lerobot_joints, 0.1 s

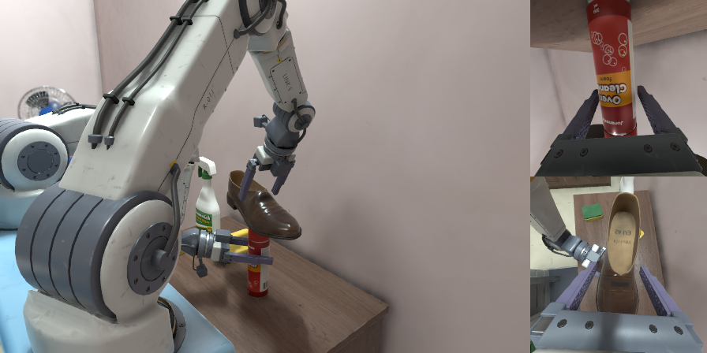R joints -24 39 93 43 37 93, 735 130 1064, 9 49 -87, 98 -19 0, 80. L joints 15 81 114 131 90 169, 758 123 898, 81 -56 -17, 57 82 0, 69. Torso joints 813. Camera 186 -497 1377, 64 71 -31, 75 -66 3
{"right_j1.pos": -24.3, "right_j2.pos": 39.3, "right_j3.pos": 93.0, "right_j4.pos": 42.6, "right_j5.pos": 37.4, "right_j6.pos": 93.2, "right_grip.pos": 100, "left_j1.pos": 15.0, "left_j2.pos": 80.9, "left_j3.pos": 113.7, "left_j4.pos": 131.1, "left_j5.pos": 89.7, "left_j6.pos": 168.9, "left_grip.pos": 86, "t1.pos": 813.2}

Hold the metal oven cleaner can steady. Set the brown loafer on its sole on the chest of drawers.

{"right_j1.pos": -25.4, "right_j2.pos": 42.7, "right_j3.pos": 91.4, "right_j4.pos": 44.3, "right_j5.pos": 35.5, "right_j6.pos": 92.1, "right_grip.pos": 100, "left_j1.pos": 15.0, "left_j2.pos": 80.7, "left_j3.pos": 113.9, "left_j4.pos": 131.1, "left_j5.pos": 89.7, "left_j6.pos": 168.9, "left_grip.pos": 81, "t1.pos": 813.3}
